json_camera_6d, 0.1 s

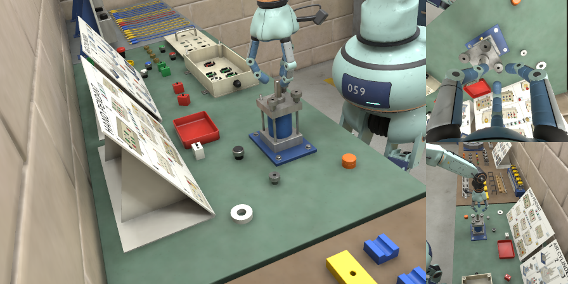R 137 -141 800, 15 83 54, -60 51 -61, 35, tips 0 -25 147, 22 13 146, -22 13 146. Base. Camera 546, -15 -82 -55
{"arm": {"position": [0.137, -0.141, 0.800], "rotation": [0.787, 0.232, -0.572, -0.598, 0.514, -0.615], "gripper": 0.035, "thumb": [0.000, -0.025, 0.147], "index": [0.022, 0.013, 0.146], "middle": [-0.022, 0.013, 0.146]}, "base": [0.000, 0.000, 0.000]}

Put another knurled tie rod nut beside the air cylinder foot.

{"arm": {"position": [0.150, -0.174, 0.838], "rotation": [0.787, 0.233, -0.571, -0.597, 0.521, -0.611], "gripper": 0.035, "thumb": [0.000, -0.025, 0.147], "index": [0.022, 0.013, 0.146], "middle": [-0.022, 0.013, 0.146]}, "base": [0.000, 0.000, 0.000]}
